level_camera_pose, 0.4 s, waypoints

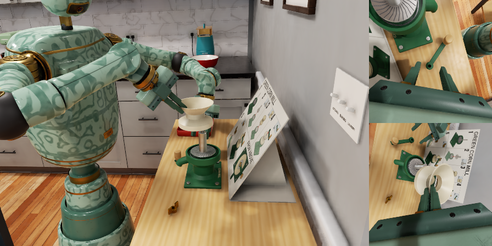R -26 289 799, 62 73 30, 65 -68 34, 4. L 33 485 1030, -20 94 -27, -80 1 61, 48. Base. Camera 567, -2 39 92, 100 5 0
R494572450562573530565432534004 L508621507480594473420501561048 B500500500

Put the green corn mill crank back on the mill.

R499581462557572538559431542000 L508625508481595474421501561048
